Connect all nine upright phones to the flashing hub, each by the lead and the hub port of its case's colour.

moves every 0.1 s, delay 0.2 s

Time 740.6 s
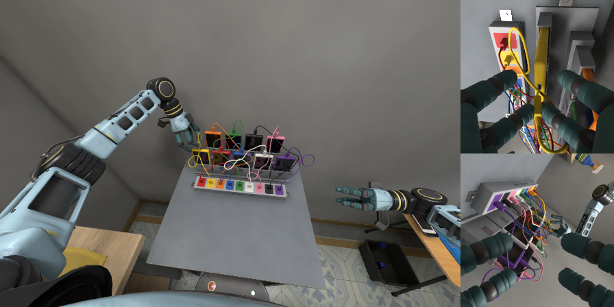C548 R589618310405521521471422445037t519473611i519527611m481527611r481473611e624575231 L464608362532594487513509599037t519526631i519474631m481491629r481510630e411570302

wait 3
L500498499
L499497499
L498496499501500499500
L495497499504500498500
L493499499506499497500
L492500499507499497500
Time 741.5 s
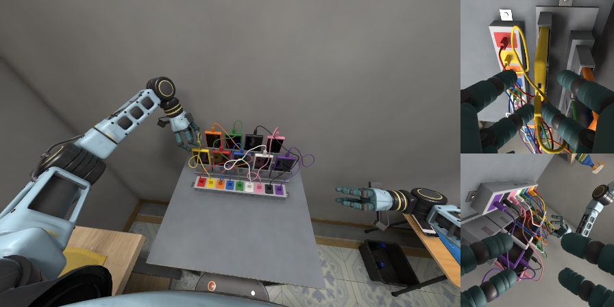C548 R589618310405521521471422445037t519473611i519527611m481527611r481473611e624575231 L464607362532594488513508599037t519526631i519474631m481491629r481510630e410570301

L492501498507499497500
L494502499
L497505499
L499506499
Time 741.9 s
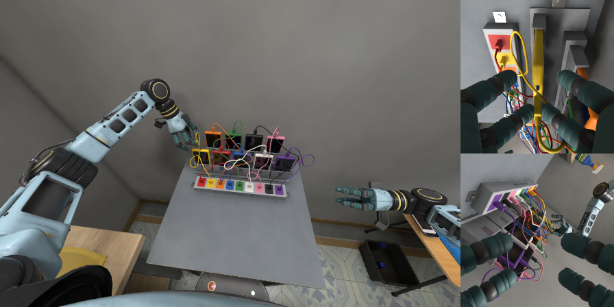C548 R589618310405521521471422445037t519473611i519527611m481527611r481473611e624575231 L462607362535593495512500599037t519526631i519474631m481491629r481510630e406571298

L499507499
L499506498
L499505499
L499503499
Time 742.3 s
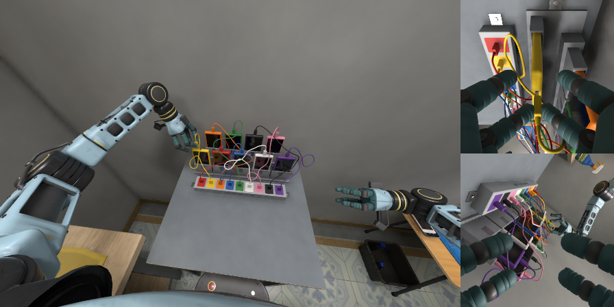C548 R589618310405521521471422445037t519473611i519527611m481527611r481473611e624575231 L461609362536593496512499599037t519526631i519474631m481491629r481510630e405572297

L500502499
L502500499
L505500498
L506499498
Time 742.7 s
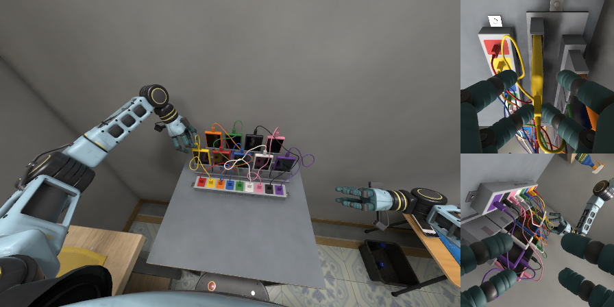C548 R589618310405521521471422445037t519473611i519527611m481527611r481473611e624575231 L462610362536593496512499599037t519526631i519474631m481491629r481510630e405572297

L507499498
L507499498
L507500498
L506500498
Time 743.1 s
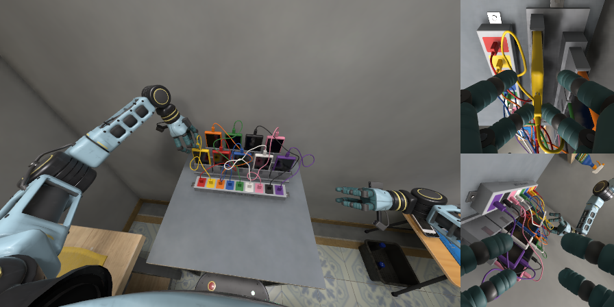C548 R589618310405521521471422445037t519473611i519527611m481527611r481473611e624575231 L464610361536593496512499599037t519526631i519474631m481491629r481510630e406573298

L506500498
L506500498
L507499498
hold
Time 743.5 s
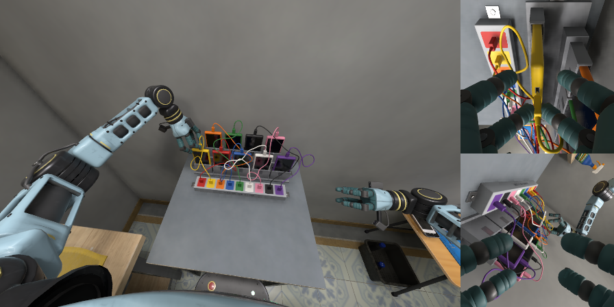C548 R589618310405521521471422445037t519473611i519527611m481527611r481473611e624575231 L466610361536593496512499599037t519526631i519474631m481491629r481510630e407573299

L503499499
L499500499
L495500499
L493500500
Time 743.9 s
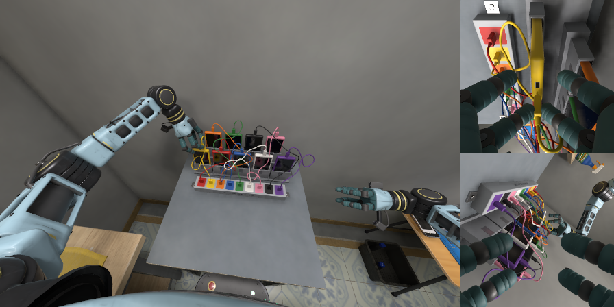C548 R589618310405521521471422445037t519473611i519527611m481527611r481473611e624575231 L468610361536593496512499599037t519526631i519474631m481491629r481510630e408573299

L492499500
L492499500
L492499500
hold
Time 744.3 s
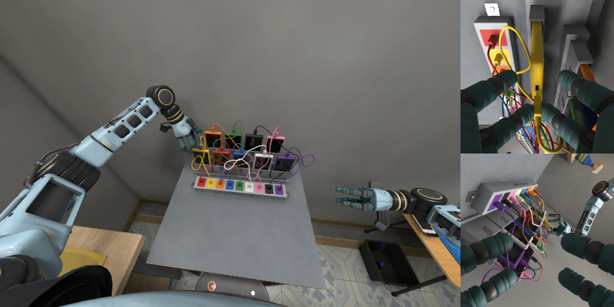C548 R589618310405521521471422445037t519473611i519527611m481527611r481473611e624575231 L466610361536593496512499599037t519526631i519474631m481491629r481510630e407573298

hold
hold
hold
hold
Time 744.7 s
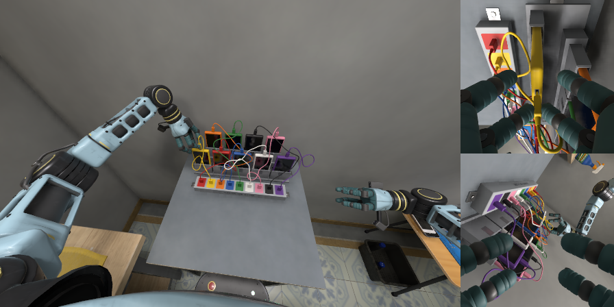C548 R589618310405521521471422445037t519473611i519527611m481527611r481473611e624575231 L465610362536593496512499599037t519526631i519474631m481491629r481510630e407573298

L499498499
L499498499500499500500
L499498498500497501500
L498499497500495502500e497497499
hold
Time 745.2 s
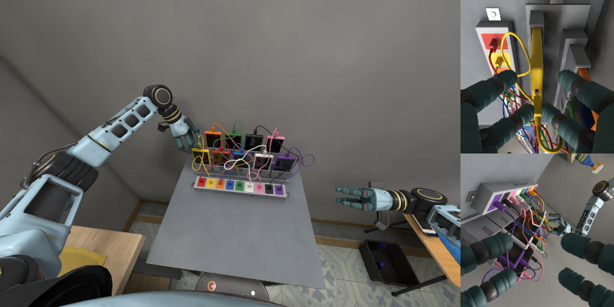C548 R589618310405521521471422445037t519473611i519527611m481527611r481473611e624575231 L464610362536593496512499599037t519526631i519474631m481491629r481510630e407573298

L499500498
L499502498
L499503499
L499504499
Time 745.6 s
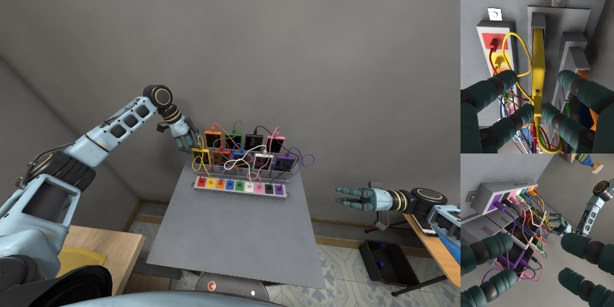C548 R589618310405521521471422445037t519473611i519527611m481527611r481473611e624575231 L464610361534594498508499600037t519526631i519474631m481491629r481510630e406572298

L499504499
hold
hold
hold
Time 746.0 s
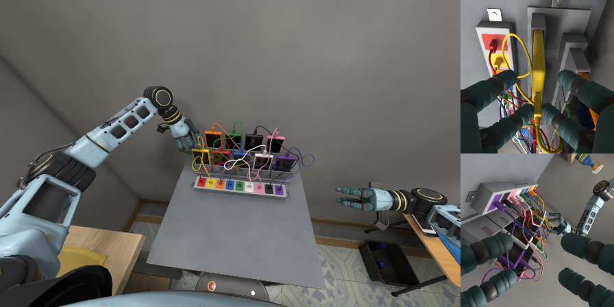C548 R589618310405521521471422445037t519473611i519527611m481527611r481473611e624575231 L464611361535594498508499600037t519526631i519474631m481491628r481510630e406572298

L500502499500500501500
L500501498499497502500
L500501498498496504500
L500501499498500503500
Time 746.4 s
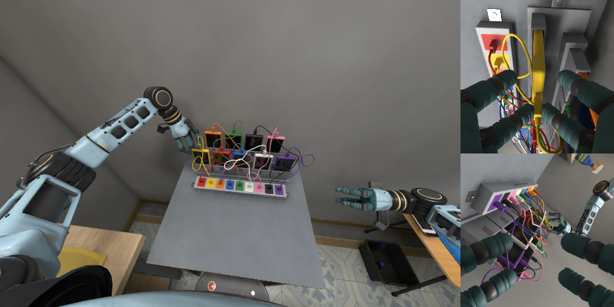C548 R589618310405521521471422445037t519473611i519527611m481527611r481473611e624575231 L464611361534594498508499600037t519526631i519474631m481491628r481510630e406572298

L500502500499506502500
L500502501500511501500
L499502501500511501500
L499502499500504501500
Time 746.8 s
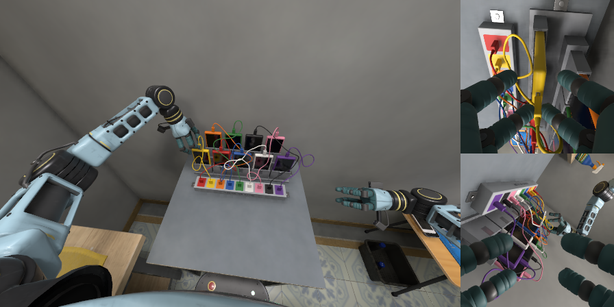C548 R589618310405521521471422445037t519473611i519527611m481527611r481473611e624575231 L464611361532595496509501600037t519526631i519474631m481491628r481510630e408572299

L499502498500497501500
L500504497500495500500
L500505498
L500507498
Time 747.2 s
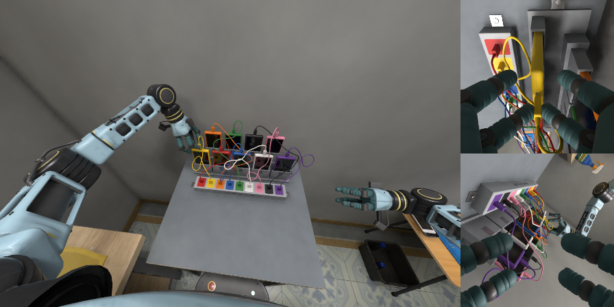C548 R589618310405521521471422445037t519473611i519527611m481527611r481473611e624575231 L464611361531595495513501599037t519526631i519474631m481491628r481510630e408572299

L499507499
hold
hold
hold
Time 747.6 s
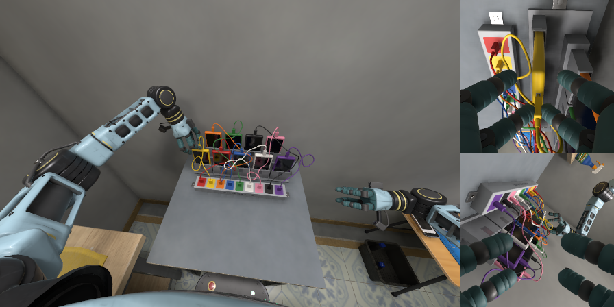C548 R589618310405521521471422445037t519473611i519527611m481527611r481473611e624575231 L465612362532595496511501599037t519526631i519474631m481492628r481510629e408572299

Lm500494499r500505499
Lm500489499r500512499
Lm500490497r500511498
Lm500490500r500511500
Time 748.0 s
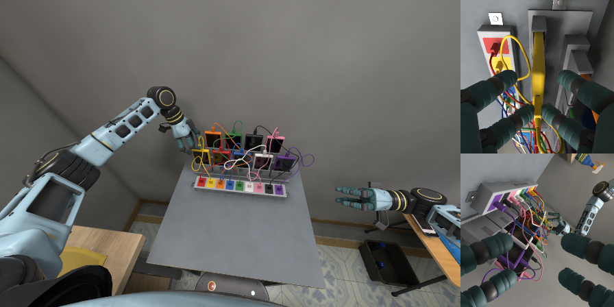C548 R589618310405521521471422445037t519473611i519527611m481527611r481473611e624575231 L464612361532595495511501599037t519526631i519474631m481490627r481512629e408573299

Lm500498503r500501502
Lm500502504r500496503
Lm500504503r500494502
Lm500504502r500495501
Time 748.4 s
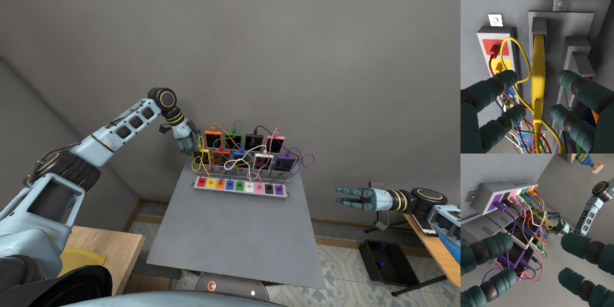C548 R589618310405521521471422445037t519473611i519527611m481527611r481473611e624575231 L464613361531595495511501599037t519526631i519474631m481480628r481521629e408573299

hold
Lm500501501
hold
hold
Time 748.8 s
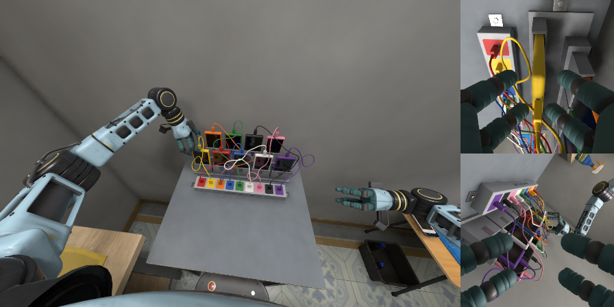C548 R589618310405521521471422445037t519473611i519527611m481527611r481473611e624575231 L465613361531595495511501599037t519526631i519474631m481484631r481515631e408573299

L500496499
L500492499
L500489499501500499500
L500488499
L499488500
L499489500501501500500
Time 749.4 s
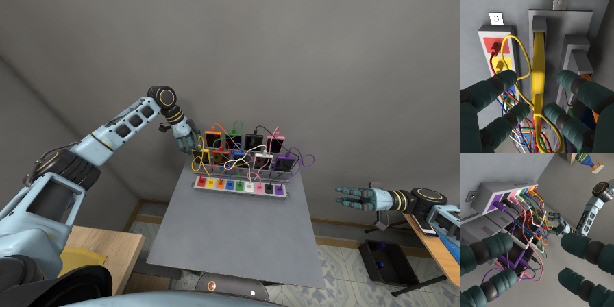C548 R589618310405521521471422445037t519473611i519527611m481527611r481473611e624575231 L465611361532595496511501599037t519526631i519474631m481484631r481515631e407572299

L500492500
L500496499
hold
hold
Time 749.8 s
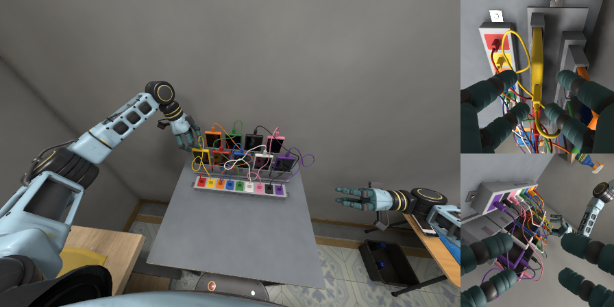C548 R589618310405521521471422445037t519473611i519527611m481527611r481473611e624575231 L465607362532595496512500599037t519526631i519474631m481484631r481515631e408571300

hold
L497500499
L496501499
L496501499
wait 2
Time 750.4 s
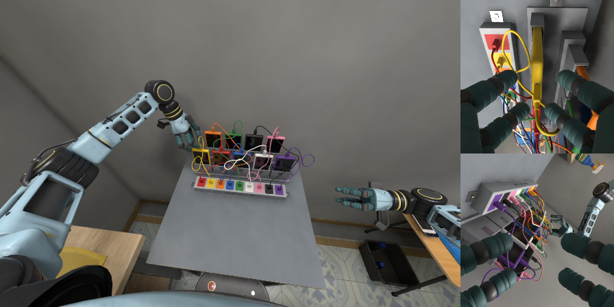C548 R589618310405521521471422445037t519473611i519527611m481527611r481473611e624575231 L464608361532595496512500599037t519526631i519474631m481484631r481515631e407571299

L499500499
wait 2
Lm500517494r500483494
hold
Lm500515494r500485494
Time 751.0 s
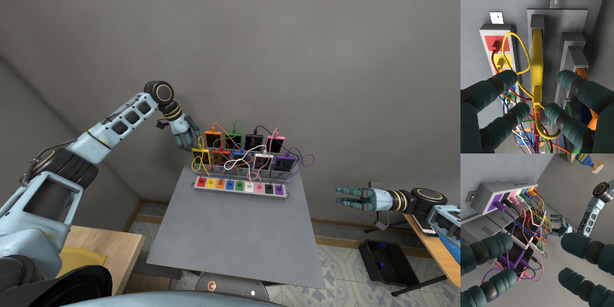C548 R589618310405521521471422445037t519473611i519527611m481527611r481473611e624575231 L464608362532595496512500599037t519526631i519474631m481487630r481513630e407571299

L499499499500500499500m500514492r500486493
Lm500519489r500481489
hold
hold
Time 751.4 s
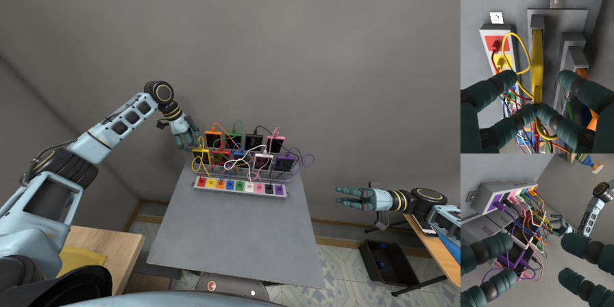C548 R589618310405521521471422445037t519473611i519527611m481527611r481473611e624575231 L464608362532595496512500599037t519526631i519474631m481496627r481504627e407571299

L500500499
hold
Lr500483490
hold
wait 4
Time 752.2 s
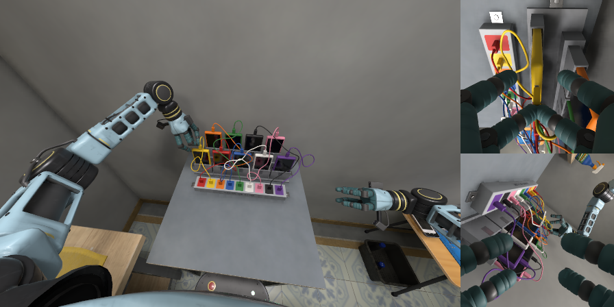C548 R589618310405521521471422445037t519473611i519527611m481527611r481473611e624575231 L464608362532595496512500599037t519526631i519474631m481495628r481505628e407571299

L500500498
hold
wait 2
Lm500499501r500501501
Lm500492503r500508503
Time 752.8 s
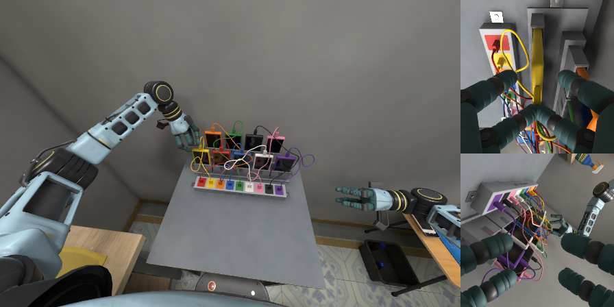C548 R589618310405521521471422445037t519473611i519527611m481527611r481473611e624575231 L464608361532595496512500599037t519526631i519474631m481494628r481505628e407571299

Lm500491503r500509503
Lr500513504
Lr500508502
Lm500497501r500504501
Lr500501500
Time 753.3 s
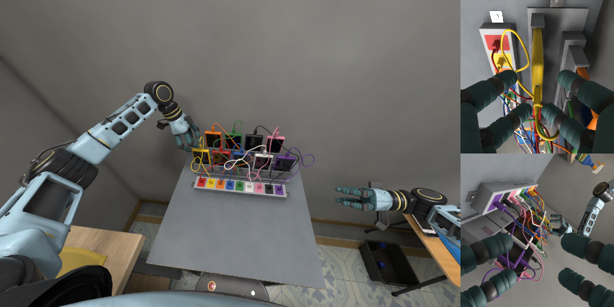C548 R589618310405521521471422445037t519473611i519527611m481527611r481473611e624575231 L464608361532595496512500599037t519526631i519474631m481486631r481515631e407571299

Lr500499500
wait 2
L500498499
L500497499
L500498499
hold
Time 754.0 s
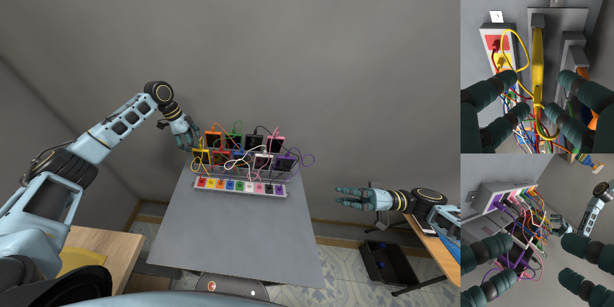C548 R589618310405521521471422445037t519473611i519527611m481527611r481473611e624575231 L464608361532595496512500599037t519526631i519474631m481485631r481515631e407571299

hold
L501501499
L502501498
L502501498
hold
L500500499
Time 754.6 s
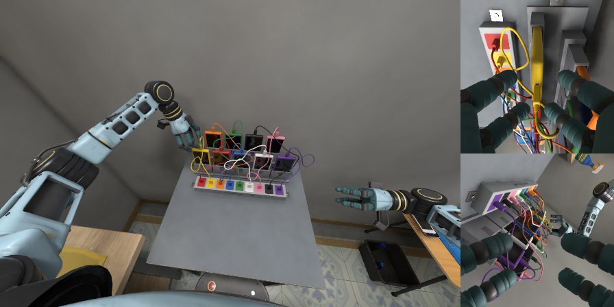C548 R589618310405521521471422445037t519473611i519527611m481527611r481473611e624575231 L465608361532595496512500599037t519526631i519474631m481485631r481515631e408571299

hold
hold
Lm500517493r500483493
hold
hold
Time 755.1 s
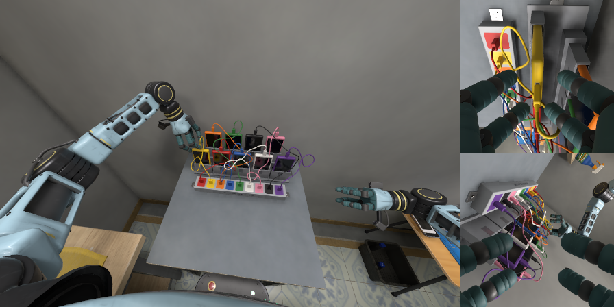C548 R589618310405521521471422445037t519473611i519527611m481527611r481473611e624575231 L465608361532595496512500599037t519526631i519474631m481487631r481513631e408571299

Lm500516492r500484492
Lm500521488r500480488
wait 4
L499499499
L497499499500499500500
L497501499
L497503499
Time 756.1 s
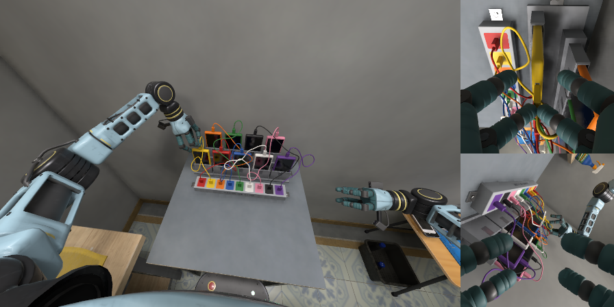C548 R589618310405521521471422445037t519473611i519527611m481527611r481473611e624575231 L465608361532595496512500599037t519526631i519474631m481493629r481507628e408571299

L498505499
L499506499
L499508499
L499509499
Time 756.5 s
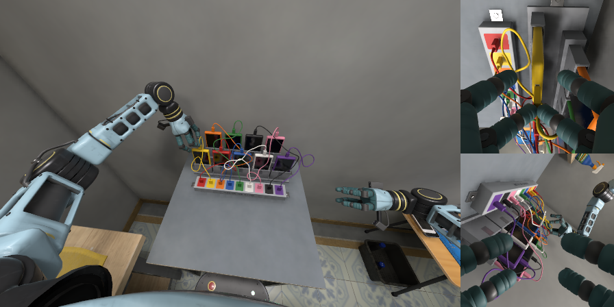C548 R589618310405521521471422445037t519473611i519527611m481527611r481473611e624575231 L465608362533594497511500599037t519526631i519474631m481493628r481507628e407572299

L499510499
hold
hold
hold
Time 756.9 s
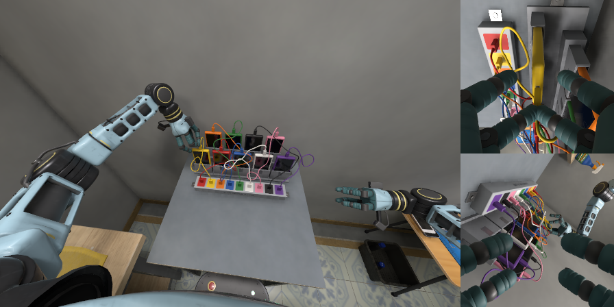C548 R589618311405521521471422445037t519473611i519527611m481527611r481473611e624575232 L465609362533594497511499599037t519526631i519474631m481496627r481505627e407572300

L500507500499501502500
L500504500
hold
L500506499499500502500
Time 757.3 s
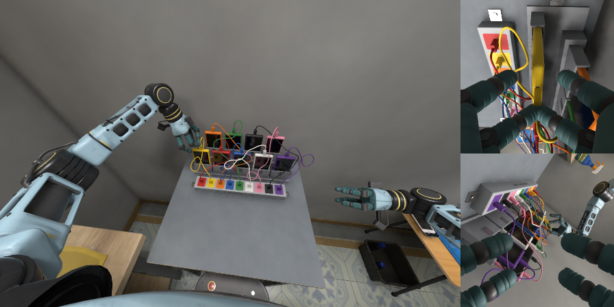C548 R589618311405521521471422445037t519473611i519527611m481527611r481473611e624575232 L465609362533594497511500599037t519526631i519474631m481496627r481505627e408572300

L501508499
L501511499
L501513499
L501515499
